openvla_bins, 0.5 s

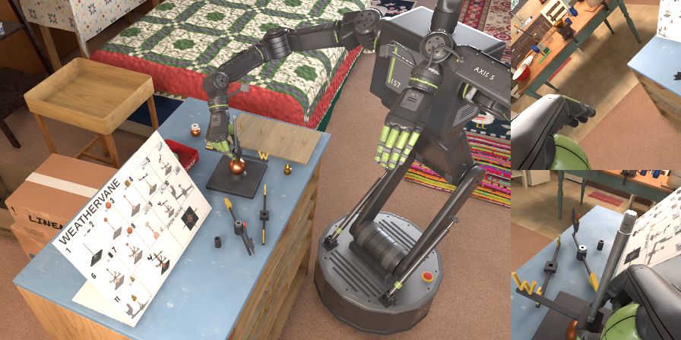R -65 -53 1431, 40 76 52, -32 64 -69, 13, tips 18 26 125, 17 62 126, 7 45 63, -10 43 56, -22 42 51. L 304 -54 1023, 1 72 69, 59 -56 58, 96, tips 15 12 123, 21 -106 124, 4 -106 125, -13 -107 122, -28 -104 102. Base. Camera 1059, -1 -72 -69

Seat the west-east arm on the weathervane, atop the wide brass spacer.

128 130 129 128 128 128 0 127 115 132 127 139 133 128 128 128 128 128 128 128 128 128 128 128 128 128 128 128 255 128 128 128 128 128 128 128 128 128 128 128 128 128 128 128 128 128 128
